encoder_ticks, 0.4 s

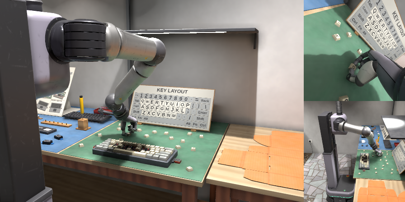R joints 86 18 47 93 38 59 -57, 503 -36 1, 0 0 -100, 97 -25 -1, 6, tips 14 25 90, 15 51 91, 5 37 56, -8 35 50. Torso joints 807. Base. Camera -497 -587 421, 89 39 -22, 40 -92 -1
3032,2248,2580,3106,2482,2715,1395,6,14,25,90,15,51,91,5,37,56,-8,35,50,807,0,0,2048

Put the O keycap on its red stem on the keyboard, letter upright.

3081,2312,2596,3239,2544,2867,1519,0,15,28,89,16,48,90,5,37,56,-8,35,50,807,0,0,2048
